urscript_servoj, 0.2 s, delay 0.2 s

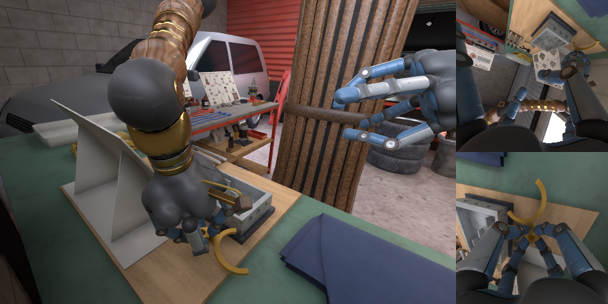R joints 17 44 -79 49 58 -80 78, 645 -89 79, -27 3 -96, 69 -69 -21, 22, tips 0 -20 178, 19 0 179, 0 21 178, -18 0 178. L joints 95 52 -131 116 96 -46 -99, 417 97 294, 5 -86 -51, 36 49 -79, 40, tips 0 30 179, 146 0 157, 0 -29 179, -146 0 158. Torso joints 650. Base. Camera 876 114 395, -77 -48 -42, -54 84 3
servoj([0.2931, 0.7746, -1.3851, 0.8558, 1.0133, -1.3929, 1.3529]) # right
rq_move(226) # right
set_thumb([0.000, -0.020, 0.178]) # right
set_index([0.019, 0.000, 0.179]) # right
set_middle([0.000, 0.021, 0.178]) # right
set_ring([-0.018, 0.000, 0.178]) # right
servoj([1.6612, 0.9120, -2.2841, 2.0248, 1.6744, -0.8077, -1.7253]) # left
rq_move(203) # left
set_thumb([0.000, 0.030, 0.179]) # left
set_index([0.146, 0.000, 0.157]) # left
set_middle([0.000, -0.029, 0.179]) # left
set_ring([-0.146, 0.000, 0.158]) # left
set_torso([0.650])
set_base([0.000, 0.000, 0.0000])

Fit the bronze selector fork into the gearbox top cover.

servoj([0.5804, 0.6867, -1.4605, 1.3023, 0.9234, -1.5615, 1.5433]) # right
rq_move(246) # right
set_thumb([0.000, 0.004, 0.163]) # right
set_index([-0.017, 0.000, 0.153]) # right
set_middle([0.000, -0.014, 0.154]) # right
set_ring([0.016, 0.000, 0.154]) # right
servoj([1.6619, 0.9121, -2.2842, 2.0237, 1.6755, -0.8082, -1.7271]) # left
set_middle([0.000, -0.030, 0.179]) # left
set_ring([-0.146, 0.000, 0.157]) # left
set_base([0.000, 0.000, 0.0003])
